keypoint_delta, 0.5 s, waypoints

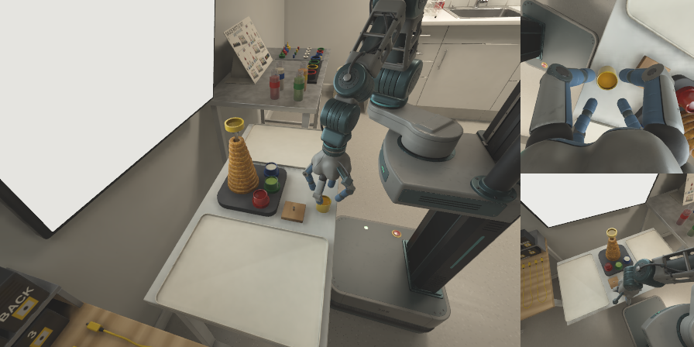R 171 551 507, 0 100 0, -81 0 59, 62, tips 0 -41 157, 40 0 157, 0 41 157, -40 0 158. Base. Camera 632, -4 67 74, 100 6 0

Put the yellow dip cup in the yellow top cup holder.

R500549500t500499500i500500500m500500500r500500500 B500500500
